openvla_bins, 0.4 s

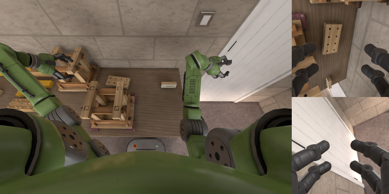R 442 -161 604, 88 0 48, -3 100 5, 30, tips 18 -23 147, 18 23 146, -18 23 147, -18 -23 146. L -437 -162 602, 25 -7 97, -2 -100 -6, 70, tips 18 43 147, 18 -43 147, -18 -43 147, -18 43 147. Base. Head 0 63. Camera 815, 0 -45 -89

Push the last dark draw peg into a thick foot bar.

done
